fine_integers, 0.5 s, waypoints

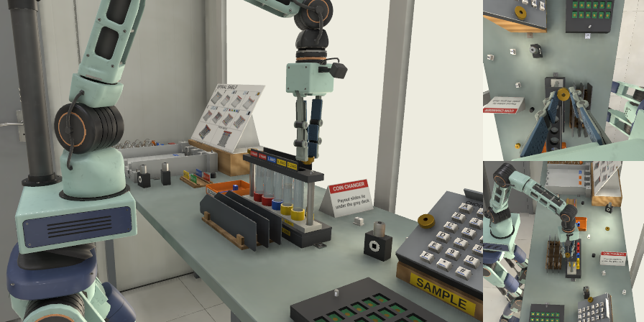R 455 -209 231, 0 0 -100, -94 -35 0, 29. Base. Camera -27 -887 383, 42 88 -21, 90 -43 0
45455,-20863,23127,25819,-17849,42,2850,0,0,0

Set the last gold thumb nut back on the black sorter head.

48060,-19166,21783,26835,-16391,-22,0,-18,0,0
